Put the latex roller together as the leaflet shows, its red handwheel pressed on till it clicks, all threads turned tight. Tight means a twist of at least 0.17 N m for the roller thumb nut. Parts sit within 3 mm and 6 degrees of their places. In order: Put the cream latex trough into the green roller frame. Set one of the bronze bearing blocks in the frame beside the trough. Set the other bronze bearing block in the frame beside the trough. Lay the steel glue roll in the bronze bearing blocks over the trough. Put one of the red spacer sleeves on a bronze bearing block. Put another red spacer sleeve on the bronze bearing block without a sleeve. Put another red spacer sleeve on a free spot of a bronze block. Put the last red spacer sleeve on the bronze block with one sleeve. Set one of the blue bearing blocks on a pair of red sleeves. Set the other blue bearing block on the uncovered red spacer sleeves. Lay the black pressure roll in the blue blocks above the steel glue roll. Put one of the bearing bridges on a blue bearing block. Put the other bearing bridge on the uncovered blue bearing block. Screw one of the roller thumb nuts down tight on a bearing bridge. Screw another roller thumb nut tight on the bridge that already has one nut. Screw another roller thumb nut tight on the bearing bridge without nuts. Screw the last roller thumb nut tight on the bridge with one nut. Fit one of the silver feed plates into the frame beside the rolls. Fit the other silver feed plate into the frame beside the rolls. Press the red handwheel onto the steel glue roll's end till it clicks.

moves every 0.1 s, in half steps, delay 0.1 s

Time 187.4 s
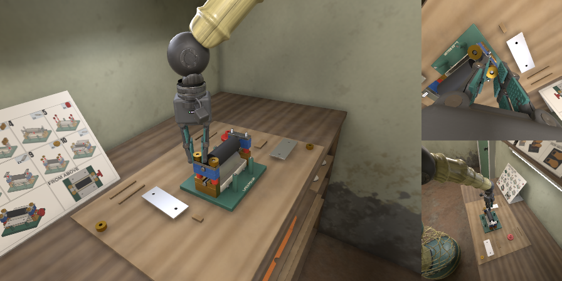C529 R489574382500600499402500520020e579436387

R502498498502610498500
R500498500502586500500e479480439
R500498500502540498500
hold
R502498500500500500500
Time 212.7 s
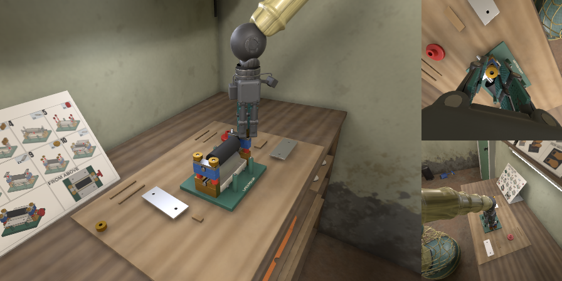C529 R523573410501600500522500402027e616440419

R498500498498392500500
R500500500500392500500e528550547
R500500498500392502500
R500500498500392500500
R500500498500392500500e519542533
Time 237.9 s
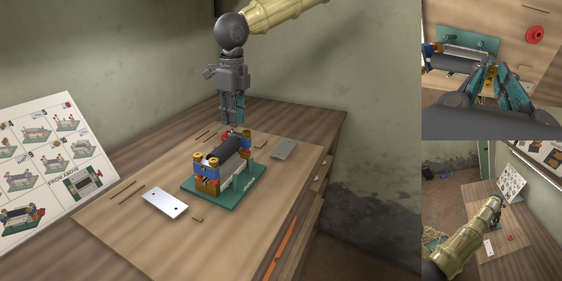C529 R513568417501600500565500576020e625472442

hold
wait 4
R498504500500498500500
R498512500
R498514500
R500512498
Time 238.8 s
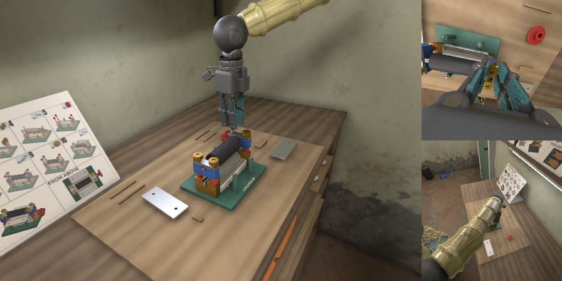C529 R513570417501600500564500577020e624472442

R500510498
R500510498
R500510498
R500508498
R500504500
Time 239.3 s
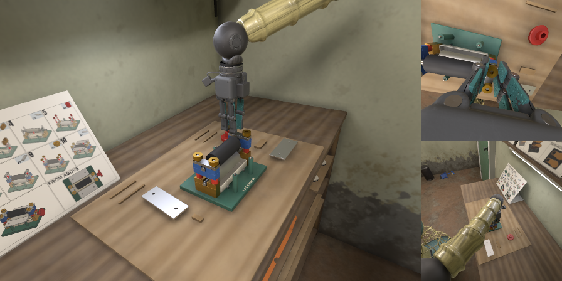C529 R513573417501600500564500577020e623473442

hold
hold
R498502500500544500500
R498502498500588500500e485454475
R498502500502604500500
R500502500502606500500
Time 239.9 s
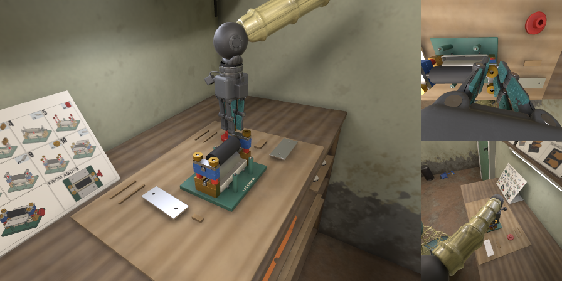C529 R513573417501600499590500544020e621466438

R500502500500606500500e489466479
R500502500500604500500
R500502500502604500500e485466477
R500502500502604498500
R500502500500606498500e481464471
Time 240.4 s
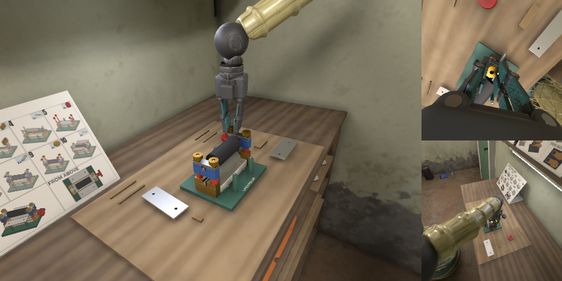C529 R513573417500600500586500448020e617456432

R500502498500610500500
R500502498500610500500e476458463
R500502498500610498500
R500502498500610498500e470458457
R500502498500610498500
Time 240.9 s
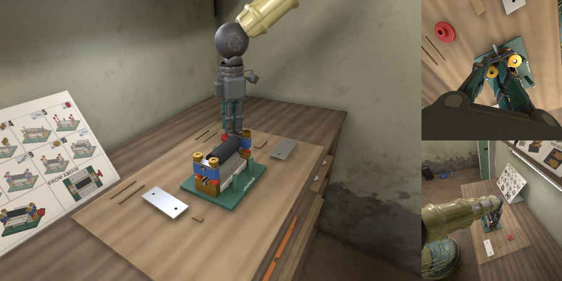C529 R513573417500600500499500400020e611445421

R500502498500610498500
R500502498500610498500e461458442
R500502498500610498500
R500502498500610498500e457464436
R500502498500610498500
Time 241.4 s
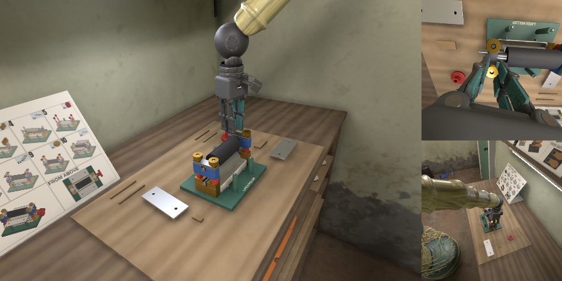C529 R513573417500600499413500451020e601434405

R500502498500610498500
R500502498502610498500e451474428
R500502498502610498500
R500502498500610498500
R500502498500610498500
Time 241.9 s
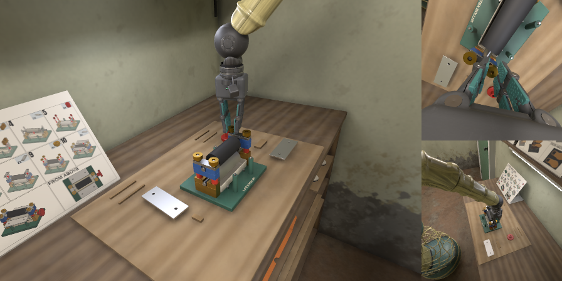C529 R513573417500600499414500551020e589427386

R500502498500580498500e462494446
R500502498502536498500
hold
hold
R500496498500498500510
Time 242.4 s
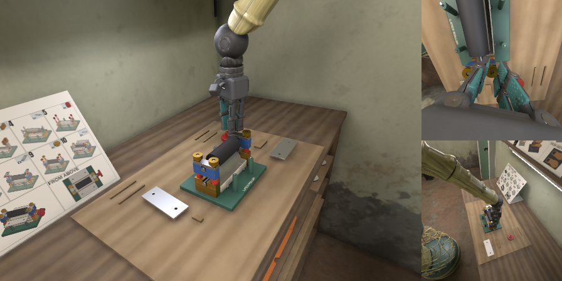C529 R513573417500600500447500585020e584426378

R500490500500490500507
R502488500500452500500
R502494498500412500500e541506560
R500500500500392500500
R500500502500390500500e547520574
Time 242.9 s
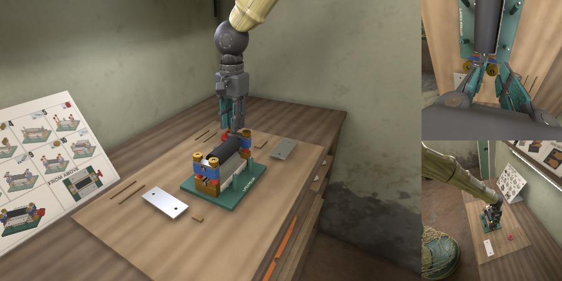C529 R513572417500600500415500553027e591427389

R498500498500390500500
R498498498500390500500e547530572
R500498498500390500500
R500500500500392500500e545538570
R500502500500392500500
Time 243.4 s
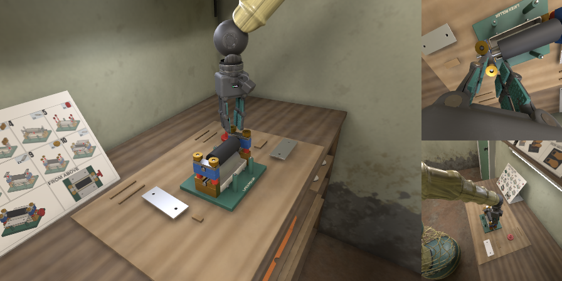C529 R513571417501600500412500453027e604435408

R500502500500390500500
R500500498498390500500e537546560
R500498498498390500500
R500500500500392500500e532546551
R498500498500390502500
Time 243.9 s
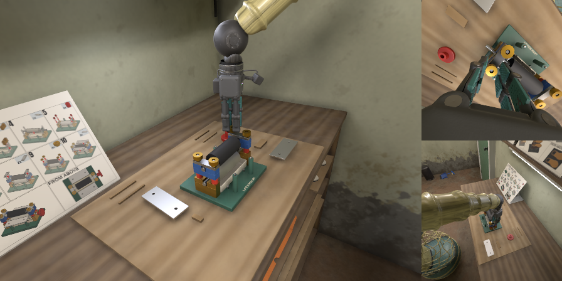C529 R513572417501600500497500400027e613447423

R498500498500390500500
R500500498500392500500e522544537
R500500498500390500500
R500500500500390500500e521542531
R500500500500392500500
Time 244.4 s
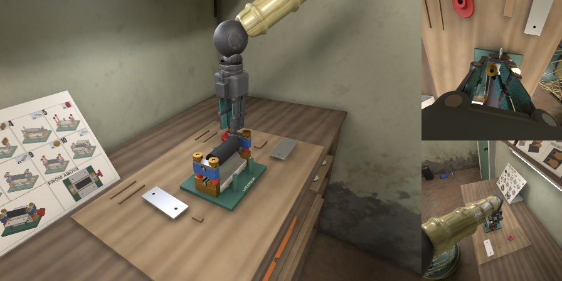C529 R513572417501600500585499447027e619458433

R500500498500394500500
R500498498500396500500e513534523
R500500498500396500500
R500502500498394500500
R498500498498396500500e509532516
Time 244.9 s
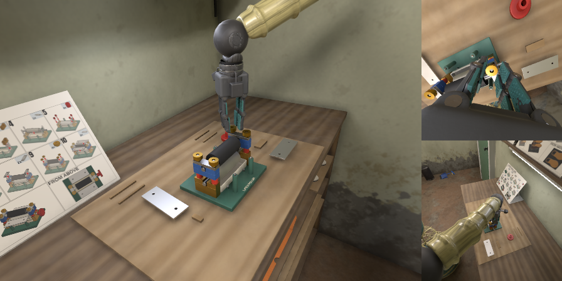C529 R513572417501600500590499543027e622467439

R498502498500428500500
R500510500500470500500
R500510498
hold
hold
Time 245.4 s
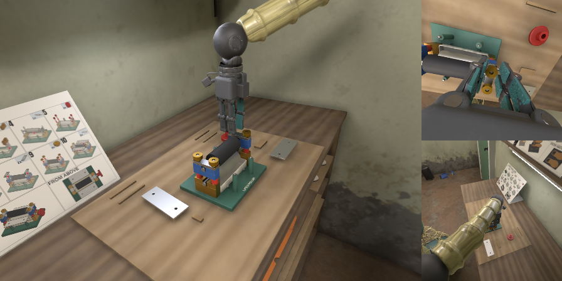C529 R513573417501600500564500577027e622470440

R500500500500500502483
R500500500
hold
hold
R500498498500502500500
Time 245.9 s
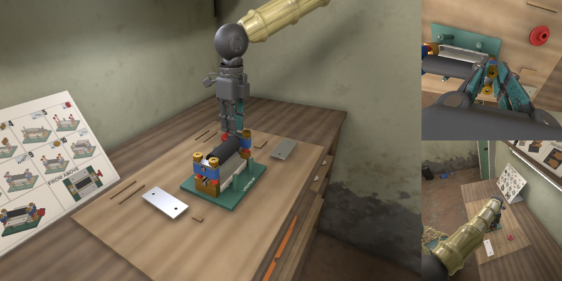C529 R513574417500600500564500577020e622471440

R498498498500532500500e487466481
R500498498500574500500
R498498498500598498500
R500498498500606498500
R500498500500608500500
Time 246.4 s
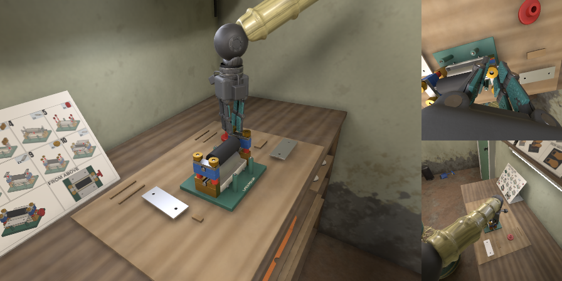C529 R513574417500600499598500521020e619461435

R500498498502608498500e481462473
R500498498502608498500
R500498498500610500500
R500498498500610500500e476458461
R500498498500610498500
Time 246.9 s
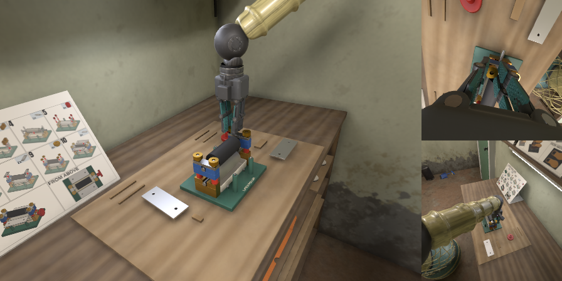C529 R513574417500600499568500427020e614450426

R500498498500610498500e470456455
R500498498500610498500
R500498498500610498500e464456446
R500498498500610498500
R500498498500610498500
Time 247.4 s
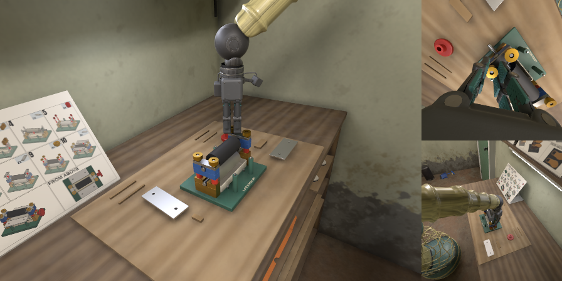C529 R513574417500600499471499404020e605438412

R500498498500612498500e457464436
R500498498500610498500
R500498498500610498500
R500498498500610498500e453474428
R500498498500610498500
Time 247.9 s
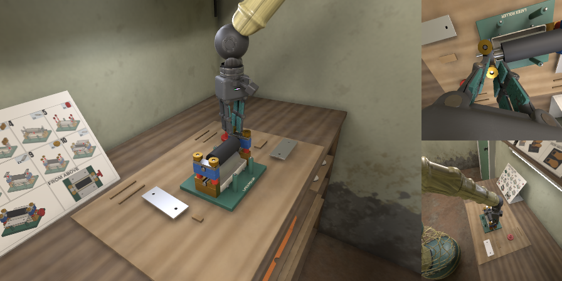C529 R513574417500600499402500478020e594429394

R500498500500610498500
R500500500500608498500e451488426
R500500498502610498500
R502500498502610496500e449496424
R500498498500584496500
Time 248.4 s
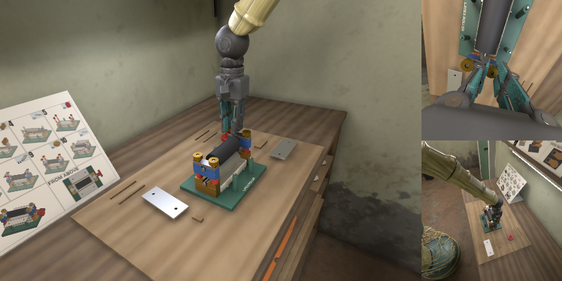C529 R513574417500600500433500574020e581426374

R502498500500538498500
hold
hold
R500492498500500500510
R500486498500492500507
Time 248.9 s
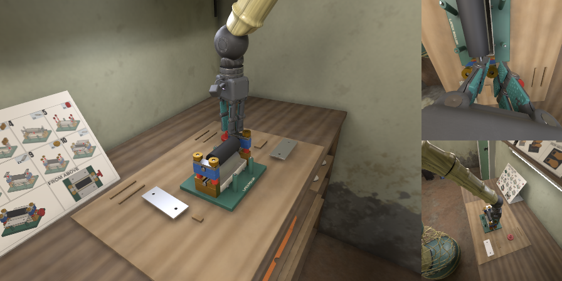C529 R513573417500600500447500585022e579426371

R502486498500452498500
R502496500500412500500
R500502502500394500500
R500500502500390500500e547508574
R498498498500390500500
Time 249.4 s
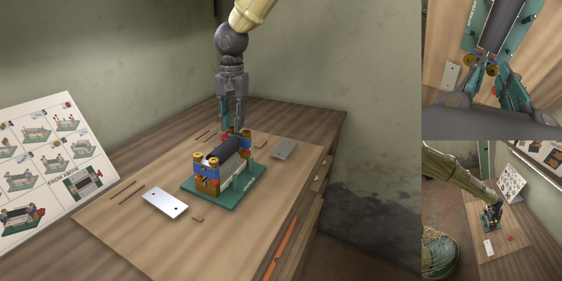C529 R513572417501600500403501524027e588426384

R500498498500390500500
R500500500500390500500e551524576
R500500500500390500500
R500500500498392502500
R500500498498390500500
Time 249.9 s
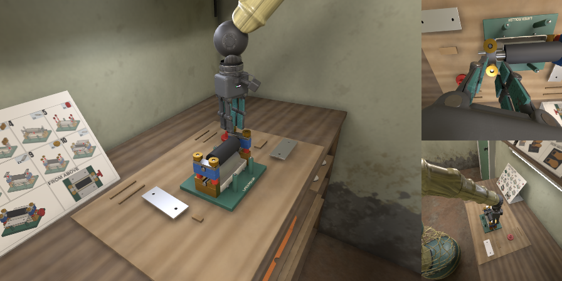C529 R513572417500600500431500428027e601432404

R500500498500390500500e541540566
R498500500500392500500
R500500500500390500500e539546562
R500500500500390500500
R500500498500392500500
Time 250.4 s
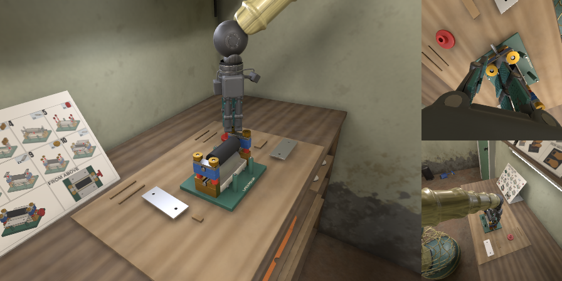C529 R513572417501600500528500404027e611444420

R498498498500390500500e530546547
R500500498498390500500
R500502500498392500500
R500500500500390502500e521542533
R498498498500390502500
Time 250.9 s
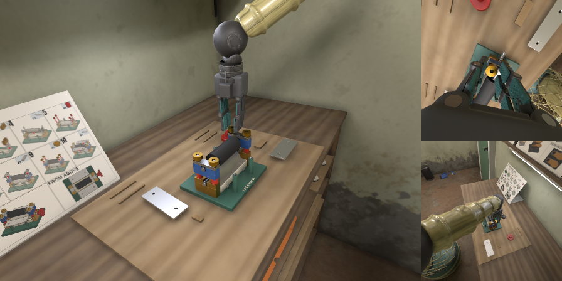C529 R513572417501600500597499476027e617456431

R500500498500392500500e517540529
R500500498500394500500
R500500500500396500500
R500500498500398500500e513534521
R500504498500430500500
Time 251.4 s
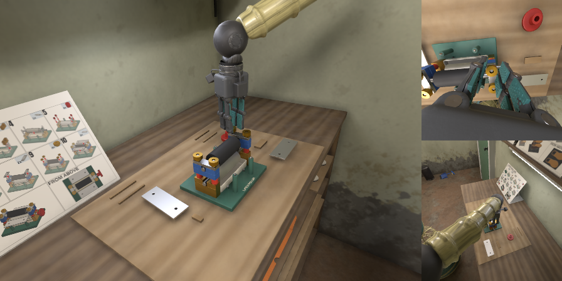C529 R513572417501600500573500569027e621465438

R500512500
R498510498500496500500
hold
hold
R502498500500500500483
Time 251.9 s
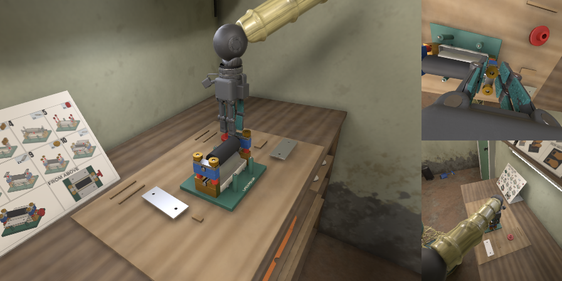C529 R513574417501600500564499577027e621467438

hold
hold
hold
R500500498500518500500
R500500498500558500500
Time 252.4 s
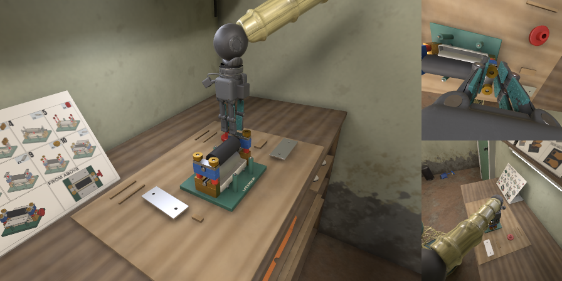C529 R513574417501600500568500574022e621467438

R500500498500590500500e491476486
R500500498500602500500
R500500498500604500500e487468479
R500500498500606500500
R500500498500604500500e483464473
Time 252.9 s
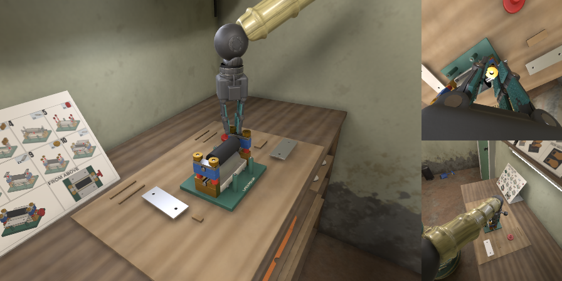C529 R513574417500600499599500489021e618458433

R500500498500606498500
R500500498500608498500e478460465
R500500498500610498500
R500500498500612498500e472458459
R500500498500610498500
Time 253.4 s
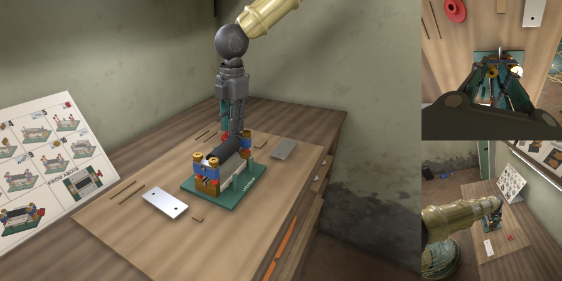C529 R513574417500600499542500409021e612447423

R500500498500610498500e466458450
R500500498500610498500
R500500498500610498500e463458442
R500500498500608498500
R500500500500610498500
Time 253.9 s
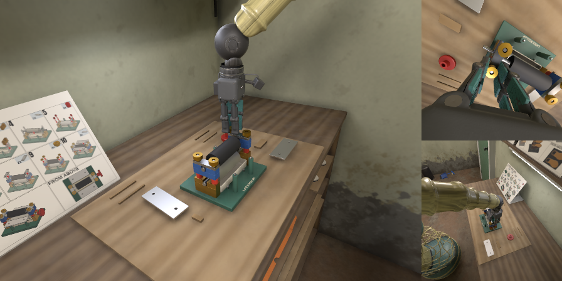C529 R513574417500600499442499418021e603436408

R500500500502610498500e455466432
R500500500502610498500
R500500500500608498500
R500500500500610498500
R500500500502610498500e449482424
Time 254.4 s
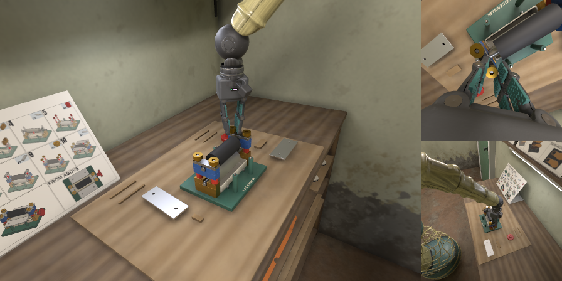C529 R513574417499600499400499510021e591428389

R500500500502608496500
R502500500500610496500
R502500500500602498500
R502500500500564498500
hold
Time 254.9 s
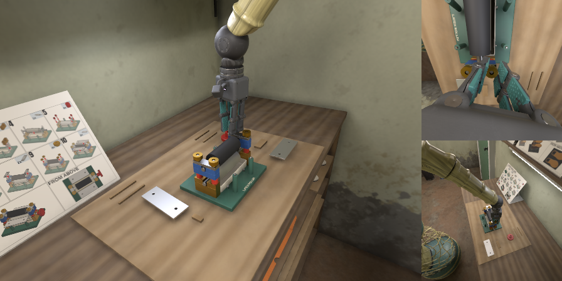C529 R513574417500600500445500584021e579426372

hold
hold
R502492500500500498510e506498502
R502488498500492498506
R500488498500452500500
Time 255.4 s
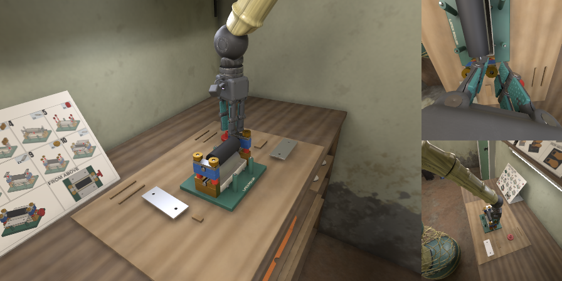C529 R513573417500600500445500584031e580425372

R500494498500410500500
R500500502500394500500e547506570
R500500502500390500500
R498498498500390500500
R498498496500392500500e549520576
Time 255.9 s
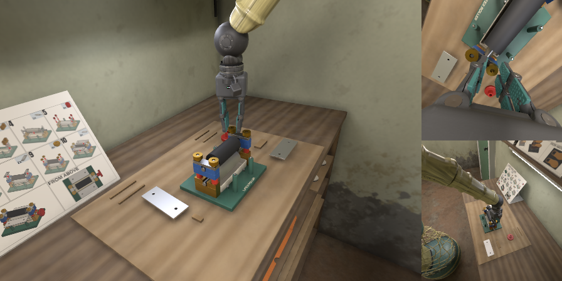C529 R513572417501600500400501503027e592427389

R498500498500390500500
R502500502498390500500
R500500500498392500500
R500500498500392502500e543538570
R500500498500390500500
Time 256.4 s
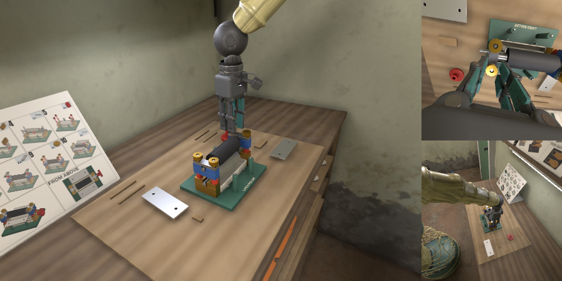C529 R513572417500600500447500415027e604435409

R500500500500390500500
R498500500500390500500e537546558
R500500498500390500500
R500500500498390500500
R500500498498392500500e528546545
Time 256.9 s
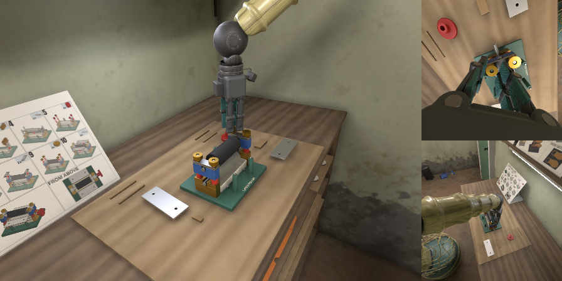C529 R513572417501600500548499412027e613447424

R500500498500392502500
R500500500500390502500e524544537
R500500498500392500500
R498500498500394500500e517540529
R498500498500396500500
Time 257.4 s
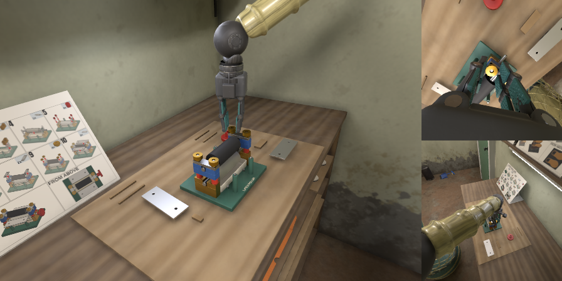C529 R513572417501600500600499495027e619459433

R500500500500396500500
R500498498500396500500e513534523
R500498498500396500500
R500506500500426500500
R500512498500470500500
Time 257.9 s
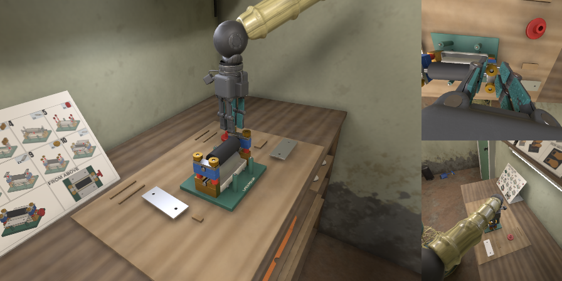C529 R513573417501600500566499575027e621467438

R500510498500494500500
hold
hold
R500498498500502500483
hold
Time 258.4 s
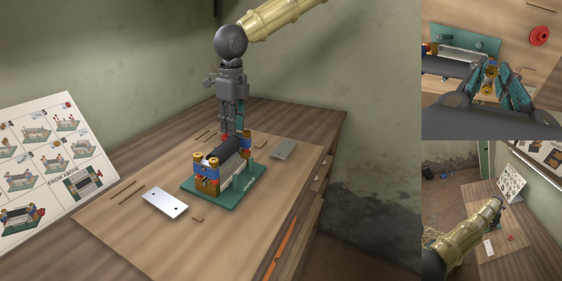C529 R513574417501600500564499577024e621467439

R500500498500500500500
hold
R500500500500514500500
R500500500500554500500e496490494
R500500498500590500500
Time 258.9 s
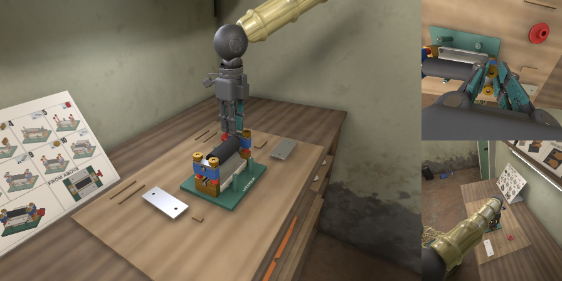C529 R513574417501600500577499564020e620466438

R500500498500604500500e491472484
R500500498500606500500
R500500498500606500500e487466477
R500500498500608500500
R500500498500608500500e483464471
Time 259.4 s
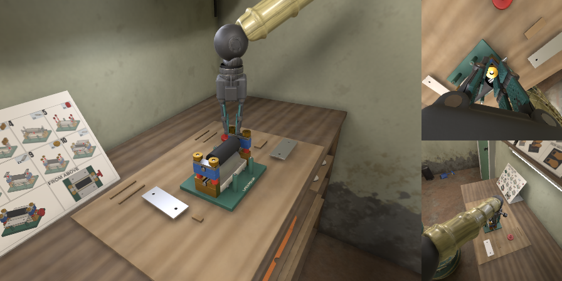C529 R513574417500600499595500469020e617457432

R500500498500606498500
R500500498500606498500e478460465
R500500498500606498500
R500500498500608498500e472458459
R500500498500608498500
